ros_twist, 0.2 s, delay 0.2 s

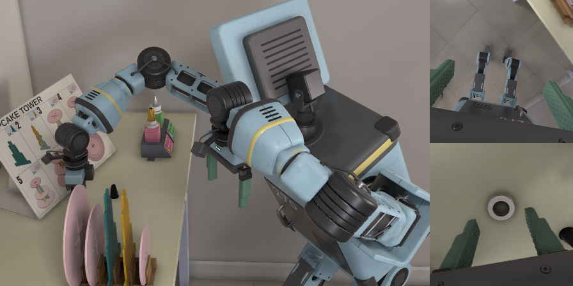R 523 -462 60, -1 0 -100, -51 -86 1, 57. L 363 47 345, 0 0 -100, 0 -100 0, 110. Base. Camera 969 937 1096, -47 -72 -51, -84 54 0

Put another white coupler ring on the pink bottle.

right_twist: {linear: {x: -0.001, y: 0.000, z: -0.083}, angular: {x: 0.00, y: 0.00, z: 0.00}}
right_gripper: {position: 0.057}
left_twist: {linear: {x: 0.000, y: 0.000, z: 0.000}, angular: {x: 0.00, y: 0.00, z: 0.00}}
left_gripper: {position: 0.110}
cmd_vel: {linear: {x: 0.000, y: 0.000}, angular: {z: 0.00}}
